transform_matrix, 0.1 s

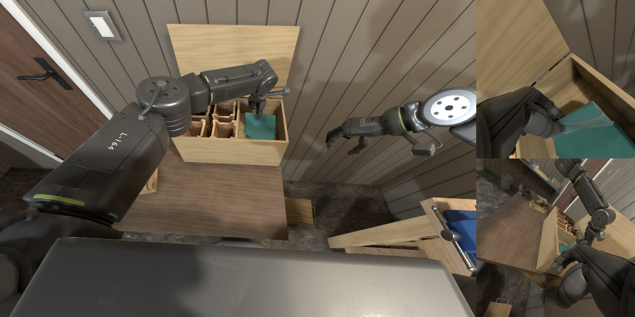R 408 -279 243, 0 0 -100, 43 90 0, 42, tips 13 12 104, 20 66 105, 6 67 105, -8 34 55, -18 33 50. L 628 -58 153, -26 -2 -97, -96 -6 26, 0, tips 11 -29 106, 21 -40 105, 7 -43 106, -8 -36 47, -18 -35 42. Base. Head 3 57. Camera 123 1 612, 54 3 -84, 5 -100 0
right matrix: -0.903 0.430 0.000 0.408 0.430 0.903 0.000 -0.279 0.000 0.000 -1.000 0.243; gripper: 0.042; thumb: 0.013 0.012 0.104; index: 0.020 0.066 0.105; middle: 0.006 0.067 0.105; ring: -0.008 0.034 0.055; little: -0.018 0.033 0.050
left matrix: 0.063 -0.965 -0.255 0.628 -0.998 -0.059 -0.021 -0.058 0.005 0.256 -0.967 0.153; gripper: 0.000; thumb: 0.011 -0.029 0.106; index: 0.021 -0.040 0.105; middle: 0.007 -0.043 0.106; ring: -0.008 -0.036 0.047; little: -0.018 -0.035 0.042
base: 0.000 0.000 0.000
head: 0.051 1.002

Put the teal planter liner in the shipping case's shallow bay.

right matrix: -0.903 0.430 0.000 0.408 0.430 0.903 0.000 -0.279 0.001 0.000 -1.000 0.242; thumb: 0.013 0.011 0.105; index: 0.020 0.066 0.106; middle: 0.005 0.067 0.105
left matrix: 0.064 -0.964 -0.257 0.635 -0.998 -0.063 -0.012 -0.059 -0.005 0.257 -0.966 0.143; thumb: 0.015 -0.056 0.095; index: 0.016 -0.029 0.099; middle: 0.004 -0.031 0.099; little: -0.018 -0.034 0.043
